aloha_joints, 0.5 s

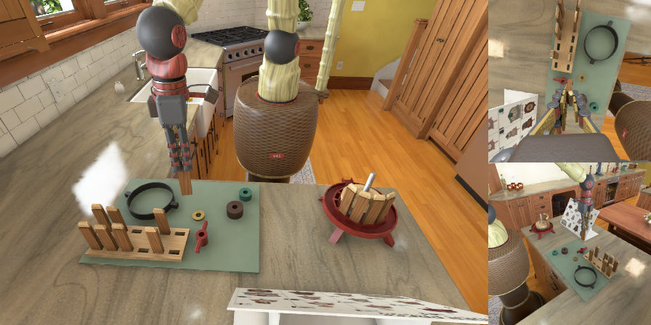R joints 28 12 28 89 0 49 51, 563 -281 287, 1 -2 -100, -98 -18 -1, 10. Torso joints 413. Base. Camera 1028 -127 653, -79 -1 -62, -2 100 1
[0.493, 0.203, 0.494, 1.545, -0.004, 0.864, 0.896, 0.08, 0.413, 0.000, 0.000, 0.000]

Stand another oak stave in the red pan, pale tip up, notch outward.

[0.242, 0.052, 0.520, 1.697, -0.004, 0.847, 0.899, 0.00, 0.413, 0.000, 0.000, 0.000]
